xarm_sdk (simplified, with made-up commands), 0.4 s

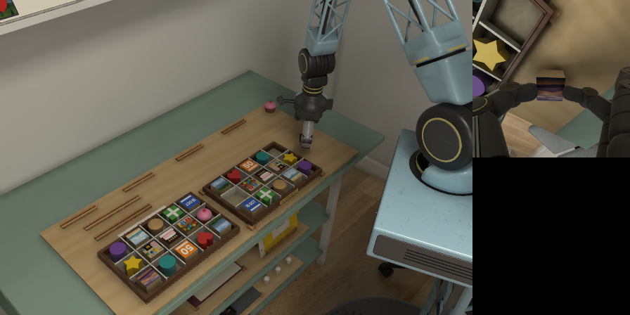R 447 -326 55, 1 -4 -100, 26 -96 4, 34, tips 0 -31 158, 30 108 170, 0 26 160, -30 104 171. Base. Camera 170 917 987, 30 -72 -63, -92 -40 2
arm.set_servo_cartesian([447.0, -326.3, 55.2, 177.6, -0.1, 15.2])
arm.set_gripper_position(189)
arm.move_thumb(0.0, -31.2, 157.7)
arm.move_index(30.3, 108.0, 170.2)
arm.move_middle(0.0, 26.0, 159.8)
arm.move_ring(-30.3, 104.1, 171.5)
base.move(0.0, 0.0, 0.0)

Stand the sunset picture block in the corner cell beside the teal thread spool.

arm.set_servo_cartesian([453.9, -319.1, 79.8, 177.1, 0.2, 32.4])
arm.set_gripper_position(167)
arm.move_thumb(0.0, -29.2, 156.7)
arm.move_index(30.3, 117.2, 163.8)
arm.move_middle(0.0, 24.0, 159.8)
arm.move_ring(-30.3, 112.9, 166.5)
base.move(0.2, 0.0, 0.0)
